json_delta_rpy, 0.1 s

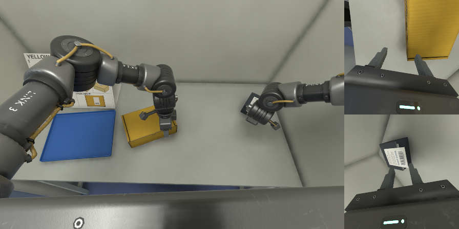R 545 -420 140, 51 -39 -77, -61 46 -64, 38. L 473 13 149, 0 0 -100, 100 3 0, 74. Base. Camera 119 -3 825, 52 -2 -85, -3 -100 0

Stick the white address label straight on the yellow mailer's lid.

{"right": {"position": {"x": 3.7, "y": -3.8, "z": -8.9}}}
